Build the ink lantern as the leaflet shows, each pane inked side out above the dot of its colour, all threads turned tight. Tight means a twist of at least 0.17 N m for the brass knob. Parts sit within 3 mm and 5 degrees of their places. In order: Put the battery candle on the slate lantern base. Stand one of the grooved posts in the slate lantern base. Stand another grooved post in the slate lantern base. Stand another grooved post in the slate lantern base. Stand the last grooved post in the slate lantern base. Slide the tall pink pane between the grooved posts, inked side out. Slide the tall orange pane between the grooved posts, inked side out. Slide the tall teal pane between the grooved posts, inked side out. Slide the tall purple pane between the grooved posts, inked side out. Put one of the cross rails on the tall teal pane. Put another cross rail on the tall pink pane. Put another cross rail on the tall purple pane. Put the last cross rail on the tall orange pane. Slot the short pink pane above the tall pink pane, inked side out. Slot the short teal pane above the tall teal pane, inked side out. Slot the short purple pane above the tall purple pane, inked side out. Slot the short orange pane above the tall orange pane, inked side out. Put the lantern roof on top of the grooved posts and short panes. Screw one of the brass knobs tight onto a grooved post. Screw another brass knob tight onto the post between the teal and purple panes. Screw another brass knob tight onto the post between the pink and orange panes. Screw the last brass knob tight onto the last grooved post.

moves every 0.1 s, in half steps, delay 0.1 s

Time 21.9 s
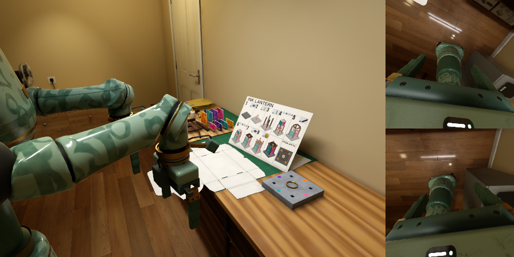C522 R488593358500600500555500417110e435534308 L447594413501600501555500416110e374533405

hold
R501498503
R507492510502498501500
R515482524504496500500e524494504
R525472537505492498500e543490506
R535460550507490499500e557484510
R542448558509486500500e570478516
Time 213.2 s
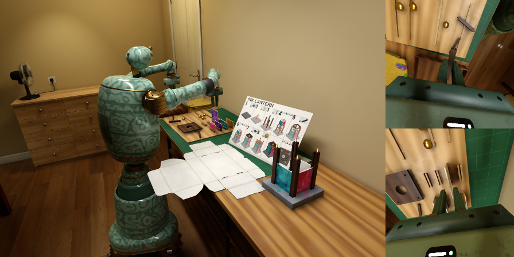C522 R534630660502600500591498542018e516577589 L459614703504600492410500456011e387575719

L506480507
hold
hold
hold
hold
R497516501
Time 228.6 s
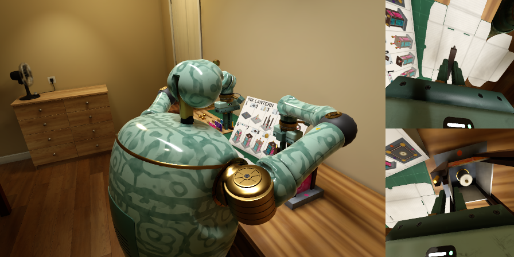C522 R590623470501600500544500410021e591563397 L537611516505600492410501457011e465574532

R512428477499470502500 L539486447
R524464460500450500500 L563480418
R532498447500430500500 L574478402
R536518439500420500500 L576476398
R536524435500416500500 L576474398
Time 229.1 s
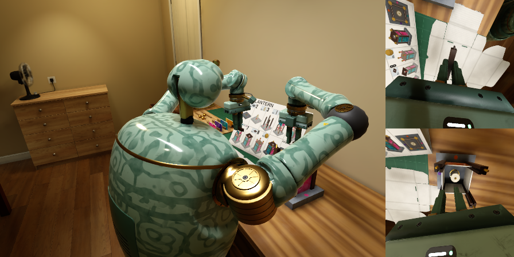C522 R596612459501600501582500443021e597564386 L553607495504600492410500457011e485567526

R535524432498414499500 L575476400501500498500
R532524429498414499500 L576476398
R524526421498414499500 L577476396
R515524412500416500500 L576476398
R505524404499416502500 L572482403
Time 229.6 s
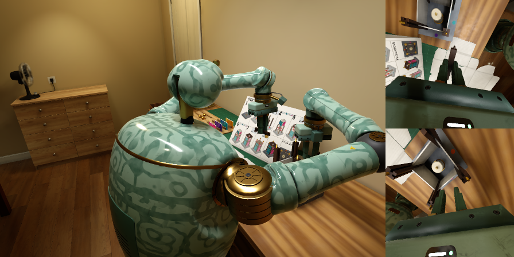C522 R604619439501600501598499518021e604576367 L573601468504600492410500457011e509560507

R502524398497414501500 L566492411
R499524394498414499500 L551514431
R499524394500414500500 L531544459
R499524394499416502500 L514556482
R499524394497416501500 L504548495500500500500
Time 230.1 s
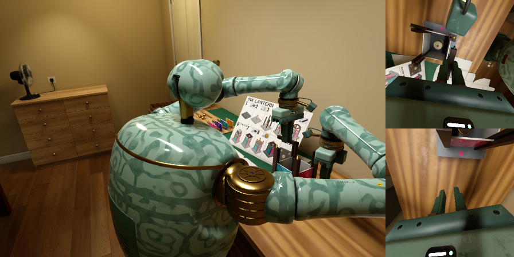C522 R604625414501600502562498579021e603587340 L584606453504600492410500457011e520564493

R498524396498416499500 L498528499
R498524401500418500500 L498512499
R499520419499434502500
R499512443497454501500
R499506467497472501500
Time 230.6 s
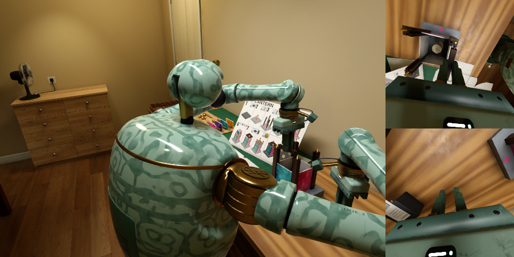C522 R604631388501600501495499600021e594591318 L585611452504600492410500457011e521566493

hold
R499500497500498500500
hold
R498500499
hold
L498502499
L498506499
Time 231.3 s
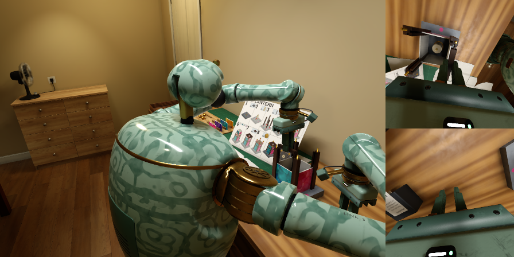C522 R604632386500600501490499599021e593591316 L585611452504600492410500457011e521566493

L500510500498500499500
L500510500
L497510501
L497506503
L497506503
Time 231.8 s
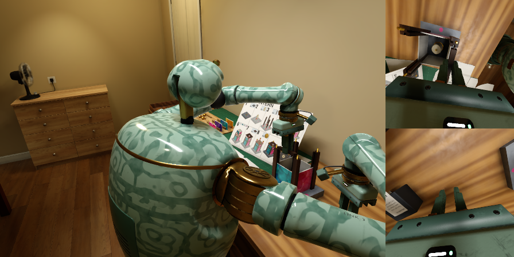C522 R604632386500600501490499599021e593591316 L585614453505600491410500457011e520568495

L497508501
L498508499
hold
hold
hold
L500502500507500503500
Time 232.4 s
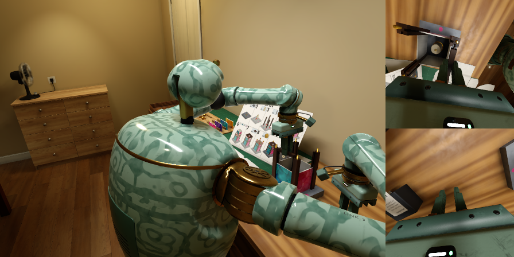C522 R604632386500600501490499599021e593591316 L584615453504600491410500457011e520569495

L501510498513500506500
L502528496512500503500
L501548498508500501500
L500558500
L498556499
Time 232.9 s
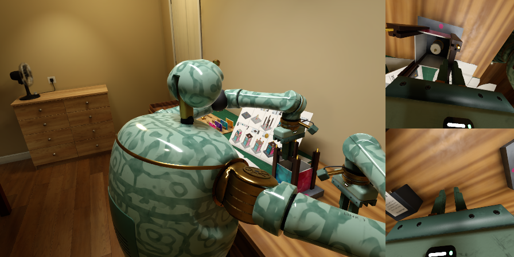C522 R604632386500600501490500599021e593591316 L585625453501600499410501457011e523572492

L498540499
L498522499
hold
hold
hold
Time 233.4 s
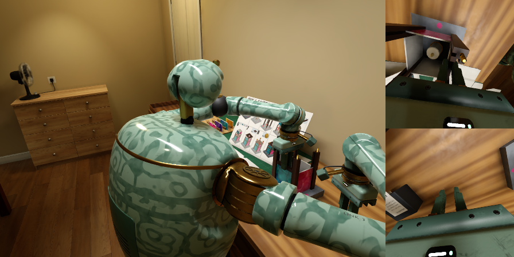C522 R604632386500600501490499599021e593591316 L585631453502600499410501457011e523576493

L500498500500500500513
hold
hold
hold
L498482499
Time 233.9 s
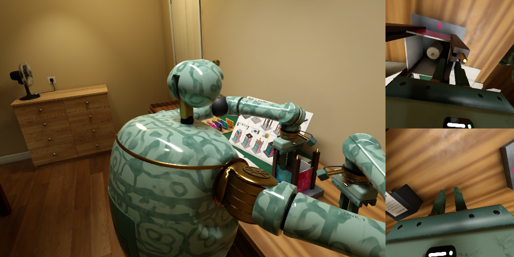C522 R604632386500600501490500599021e593591316 L585631453501600499410501457024e523576492

L498452499
R486498516 L500420500
R464498547 L500400500
R443500573 L497390501499500502497
R432500588 L497390503
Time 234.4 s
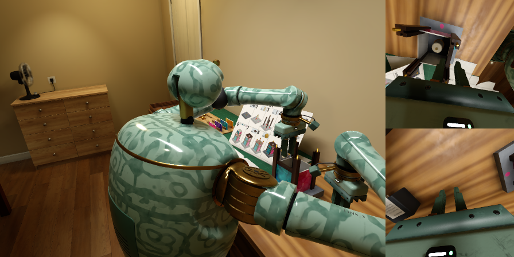C522 R596632398501600500490500599021e597592324 L585607453501600499410500457021e522564490

R431498592e538512607 L486412511499504502500
R428498593 L471444526499506502500
R430498594 L453486547497508503500
R430498594 L437522562496510505500
R430498594 L427546570495512506500
